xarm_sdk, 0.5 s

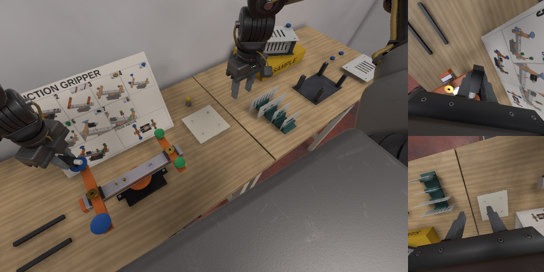R 462 -379 1079, 0 0 -100, -9 100 0, 48. L 524 173 1023, 1 0 -100, 79 -62 0, 22. Base. Head -30 56. Camera 112 -36 1522, 48 -28 -83, -50 -86 0
right.set_servo_cartesian([461.6, -379.4, 1078.7, -179.9, -0.1, -175.0])
right.set_gripper_position(371)
left.set_servo_cartesian([524.4, 172.5, 1022.8, 179.8, -0.4, 51.9])
left.set_gripper_position(166)
base.move(0.0, 0.0, 0.0)
head.move(-30.2, 56.0)

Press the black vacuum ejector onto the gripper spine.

right.set_servo_cartesian([461.4, -379.5, 1078.4, -179.9, -0.1, -175.0])
left.set_servo_cartesian([436.9, 84.3, 1005.9, 180.3, 0.1, 90.5])
left.set_gripper_position(3)
head.move(-30.1, 55.9)
